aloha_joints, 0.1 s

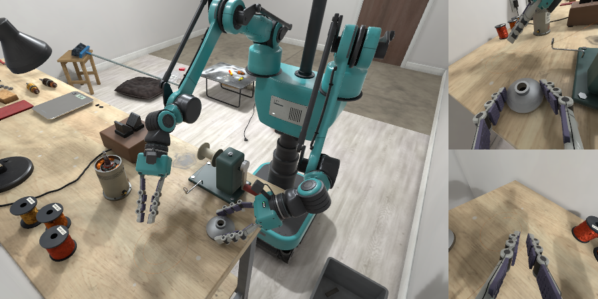R joints -4 69 130 27 46 143, 885 -39 941, 67 37 -64, 49 -87 0, 16. L joints 12 72 146 58 70 102, 767 122 899, 49 -71 -50, -82 -57 0, 72. Torso joints 247. Camera 1117 377 1514, -63 -45 -63, -59 81 1
[0.203, 1.261, 2.549, 1.012, 1.223, 1.775, 0.62, -0.065, 1.206, 2.271, 0.471, 0.801, 2.503, 0.14, 0.247]

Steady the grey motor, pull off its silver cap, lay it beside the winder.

[0.202, 1.269, 2.556, 1.011, 1.215, 1.782, 0.56, -0.073, 1.249, 2.237, 0.486, 0.807, 2.482, 0.14, 0.247]
